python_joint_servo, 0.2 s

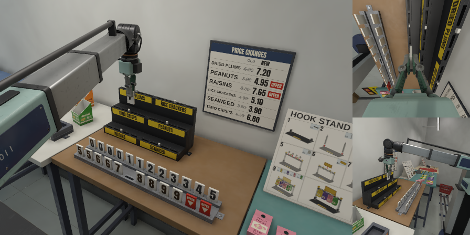R joints 72 97 184 182 0 -97 -73, 300 -780 233, 0 0 -100, 1 -100 0, 5. Torso joints 689. Base. Camera -296 -53 612, 41 -78 -46, -87 -49 5
arm.servo_j([1.259, 1.695, 0.184, 0.182, -0.003, -1.698, -1.268])
arm.gripper.move(0.005)
torso.move(0.689)
base.move(0.000, 0.000, 0.000)

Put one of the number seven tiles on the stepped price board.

arm.servo_j([1.230, 1.711, 0.218, 0.216, -0.001, -1.712, -1.239])
arm.gripper.move(0.000)
